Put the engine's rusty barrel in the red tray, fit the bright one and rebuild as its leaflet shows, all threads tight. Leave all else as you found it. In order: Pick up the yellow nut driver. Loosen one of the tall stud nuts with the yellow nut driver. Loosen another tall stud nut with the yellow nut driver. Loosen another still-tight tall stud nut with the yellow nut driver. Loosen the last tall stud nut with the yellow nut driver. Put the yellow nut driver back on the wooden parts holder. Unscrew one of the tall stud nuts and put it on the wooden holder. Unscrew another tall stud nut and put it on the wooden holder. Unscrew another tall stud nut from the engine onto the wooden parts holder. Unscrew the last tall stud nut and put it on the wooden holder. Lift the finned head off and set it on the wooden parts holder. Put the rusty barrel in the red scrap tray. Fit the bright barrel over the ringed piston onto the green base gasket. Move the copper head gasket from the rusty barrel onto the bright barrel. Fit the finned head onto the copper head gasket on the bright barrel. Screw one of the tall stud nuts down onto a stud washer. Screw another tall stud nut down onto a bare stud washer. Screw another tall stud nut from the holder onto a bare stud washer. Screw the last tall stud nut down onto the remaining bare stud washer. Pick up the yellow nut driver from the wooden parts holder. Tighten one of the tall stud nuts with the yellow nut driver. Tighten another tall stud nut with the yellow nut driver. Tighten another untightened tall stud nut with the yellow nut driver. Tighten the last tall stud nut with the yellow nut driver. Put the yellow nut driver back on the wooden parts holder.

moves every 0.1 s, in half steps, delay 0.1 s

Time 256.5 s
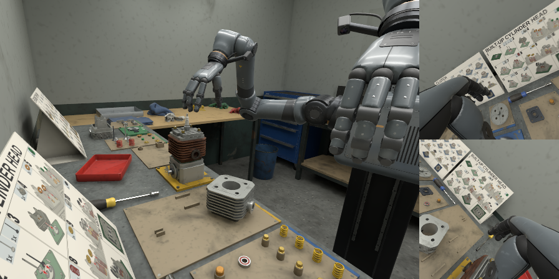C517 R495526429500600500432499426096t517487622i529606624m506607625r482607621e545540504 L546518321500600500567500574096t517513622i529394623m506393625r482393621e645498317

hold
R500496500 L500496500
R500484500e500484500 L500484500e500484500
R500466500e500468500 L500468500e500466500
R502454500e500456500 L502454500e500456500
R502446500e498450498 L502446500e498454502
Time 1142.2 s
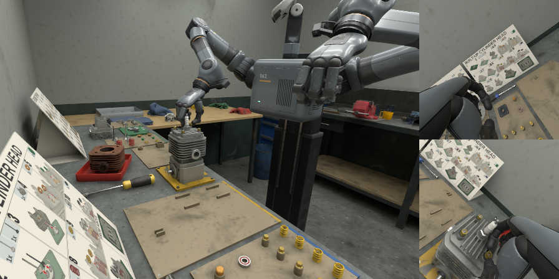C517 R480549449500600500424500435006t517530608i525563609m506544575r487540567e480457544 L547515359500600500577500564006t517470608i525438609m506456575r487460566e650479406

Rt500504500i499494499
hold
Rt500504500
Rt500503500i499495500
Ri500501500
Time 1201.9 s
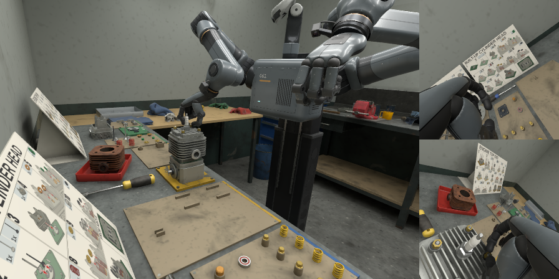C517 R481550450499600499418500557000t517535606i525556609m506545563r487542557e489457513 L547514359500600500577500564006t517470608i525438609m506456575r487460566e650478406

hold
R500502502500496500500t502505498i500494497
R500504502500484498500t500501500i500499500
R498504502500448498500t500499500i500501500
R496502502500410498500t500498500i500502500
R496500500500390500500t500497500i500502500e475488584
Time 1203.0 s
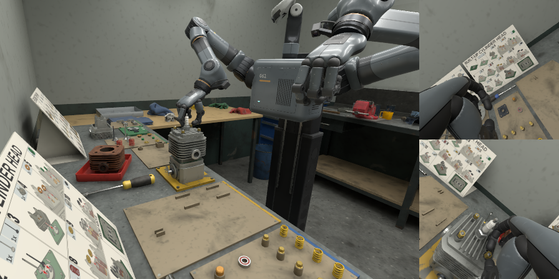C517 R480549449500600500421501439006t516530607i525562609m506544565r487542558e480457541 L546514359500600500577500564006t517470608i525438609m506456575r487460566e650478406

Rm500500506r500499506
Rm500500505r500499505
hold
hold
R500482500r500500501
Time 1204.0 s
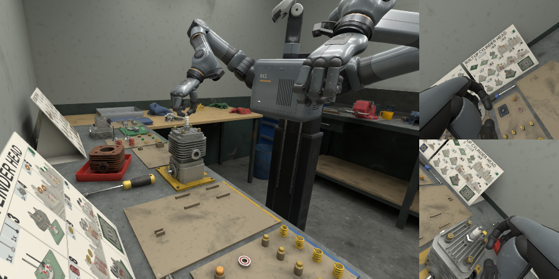C517 R472538452501600500437500422006t517530608i525563609m506543574r487540567e481459558 L547514359500600500577500564006t517470608i525438609m506456575r487460566e650478406

R406492534500446500500e493542563
R416494531500450500500e496532543
R438494523500462500500
R461494513500476500500
R482498505500488502500
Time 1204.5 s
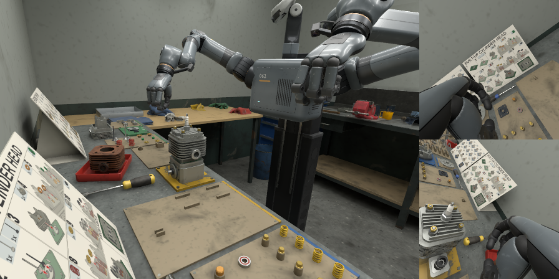C517 R452537460501600500469500405006t517530608i525563609m506543574r487540567e480466568 L546514359500600500577500564006t517470608i525438609m506456575r487460566e650478406

R496500502
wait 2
R500500500
Rt500497504i500505506m500500505r500500501
Rt499486512i501518514m500504521r500499513
Rt500474516i503533515m500526542r500508537
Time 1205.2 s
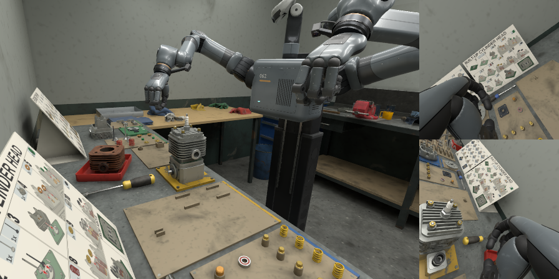C517 R451537460500600500472500404007t517529608i525564611m506543576r487540567e479466568 L547514359500600500577500564006t517470608i525438609m506456575r487460566e650478406

Rt500465510i503533508m500549542r497544552
Rt500471502i502524499m500557526r495561539
Rm500534508r496551515
Rm500519500
Ri500501500r499513498
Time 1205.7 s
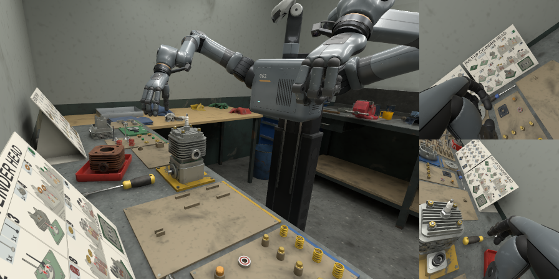C517 R451537460500600500472500404096t516489622i529606623m506601625r483597623e479466568 L547514359500600500577500564006t517470608i525438609m506456575r487460566e650478406

hold
hold
hold
hold
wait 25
R495506486500488500500t500509502i500498501m500497500r500497500
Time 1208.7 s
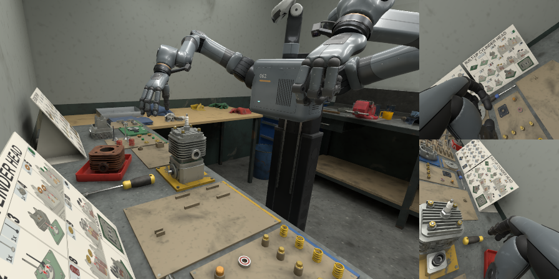C517 R451537460500600500472500404096t516488622i529606623m506607625r482607621e479466568 L547514359500600500577500564006t517470608i525438609m506456575r487460566e650478406

R487512467502476500500t500514502i499492501m500492500r501492500
R479520444502460500500t500517501i499489501m500488500r501489500
R474528424500448500500t500512500i499488500m500488500r501489500
R471532412500440500500t500510500i499489500m500488500r501489500
R470534410500436500500t500507500i499488500m500488500r501489500
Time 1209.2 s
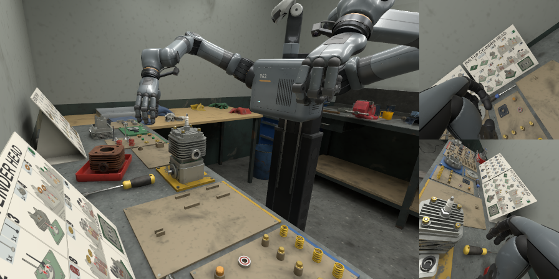C517 R445543444500600501511501401067t517507624i528590625m506591625r483592621e471474548 L547514359500600500577500564006t517470608i525438609m506456575r487460566e650478406

R475538414498438500500t500508500i499488500m500488500r501489500e481580371
R479544419498444500500i500501500m500501500r500495500e501584371
R489554441498460500500t501511499i500499500m500501500r500496500e510580399
R497566464498478500500t500501500i500497500m500496500r500496500e513562435
R502570482498490502500t500501500m500496500
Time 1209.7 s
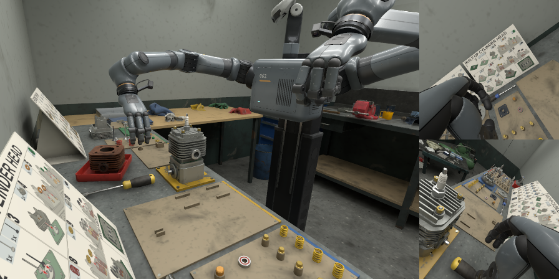C517 R441557426501600501552500415048t517519623i527582625m506584625r484581621e471495518 L547515358500600500577500564006t517470608i525438609m506456575r487460566e650478406

R507572491t500497500i500499500m500499500r500498500
R510572495t500499500i500499500m500499500r500499500
R511570493t500498500i500499500m500497500
R509556493
R506538496t500499500
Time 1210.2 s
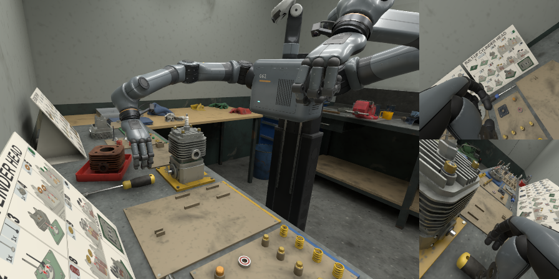C517 R444576424500600501553500415047t517515623i526579625m506579625r485579621e472505515 L546514359500600500577500564006t517470608i525438609m506456575r487460566e650479406

R504518500e502502498
hold
hold
R500500500
hold
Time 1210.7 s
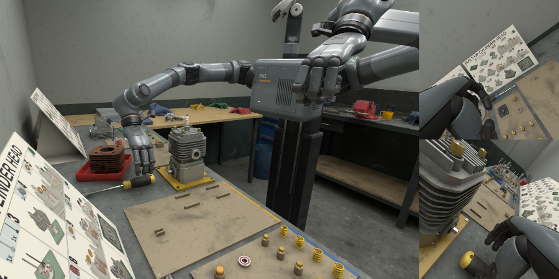C517 R444578424500600500553500415047t517515623i526579625m506579625r485579621e472505514 L547514359500600500577500564006t517470608i525438609m506456575r487460566e650478406

hold
Re499514506
Re497532516
R500500500e499544514
Re503548512
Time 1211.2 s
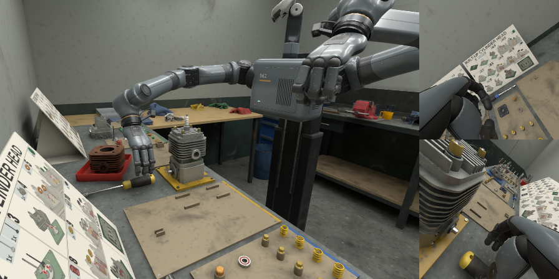C517 R444578424500600500553500415047t517515623i526579625m506579625r485579621e472511516 L547515359500600500577500564006t517470608i525438609m506456575r487460566e650478406

Re507548509
R502500498e510548505
R502498498e514548499
Re516546495
Re517540493
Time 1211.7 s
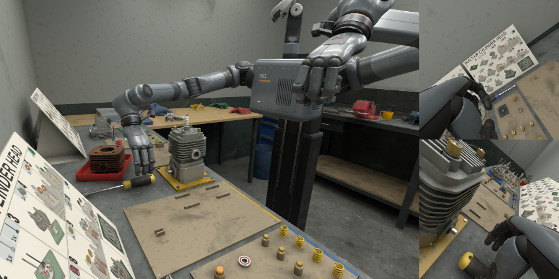C517 R444578424500600501553500415047t517515623i526579625m506579625r485579621e475524517 L547514359500600500577500564006t517470608i525438609m506456575r487460566e650478406

R500500500e523542486
R500498498e527538484
R500500498500500502500e526534480
R500498500e530532477
Re532530473
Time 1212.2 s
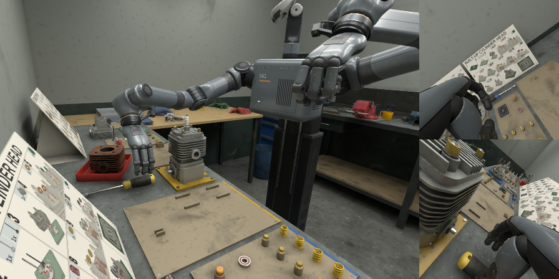C517 R444578423500600501553500415047t517515623i526579625m506579625r485579621e480532513 L546514359500600500577500564006t517470608i525438609m506456575r487460566e650478406

Re528522474
R500500500500500500500
hold
hold
hold
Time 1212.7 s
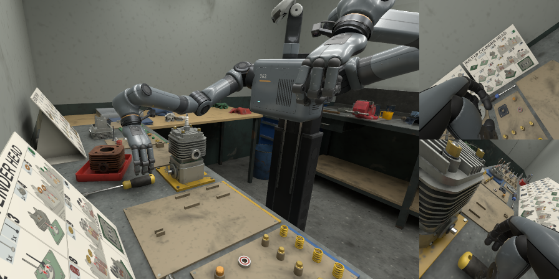C517 R444578424500600501553500415047t517515623i526579625m506579625r485579621e485537509 L546514359500600500577500564006t517470608i525438609m506456575r487460566e650478406

R496512502500502500500
R492526505500506500500
R493536507
R494536504500502500500
R498532502
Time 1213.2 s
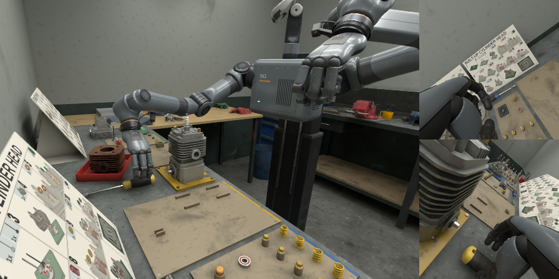C517 R443585425500600501550500414047t517515623i526579625m506579625r485579621e486538509 L546514359500600500577500564006t517470608i525438609m506456575r487460566e650478406

R500526500
R500516500
hold
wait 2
R500502502
R500506500
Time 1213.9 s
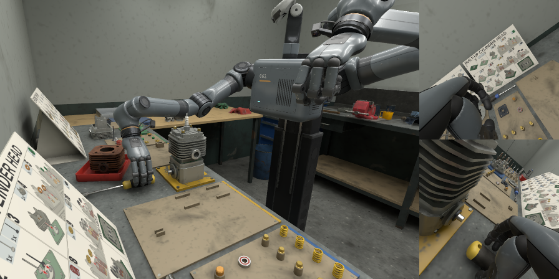C517 R443589425500600501550500414047t517515623i526579625m506579625r485579621e486539509 L547514359500600500577500564006t517470608i525438609m506456575r487460566e650478406

R500510500
R500510500
R500508500
R500508500
R500508500
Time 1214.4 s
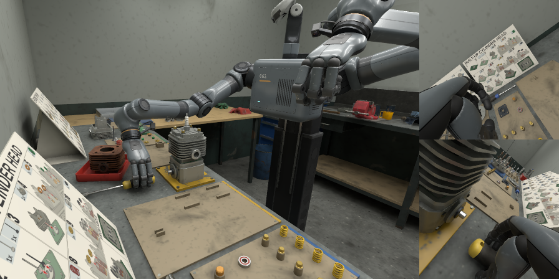C517 R443591425500600501550501414047t517515623i526579625m506579625r485579621e487539508 L547514359500600500577500564006t517470608i525438609m506456575r487460566e650478406

R500510500
R500508500
R500500500
hold
hold
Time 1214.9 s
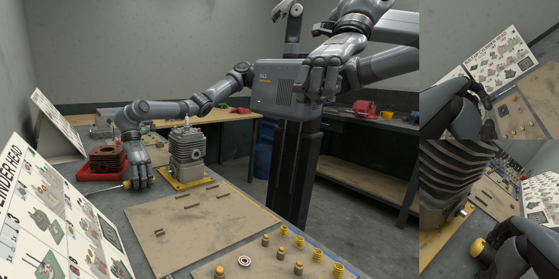C517 R443592425500600501550500414047t517515623i526578625m506578625r485579621e487539508 L547514359500600500577500564006t517470608i525438609m506456575r487460566e650479406

R500500502
hold
hold
R500496500
R500492500
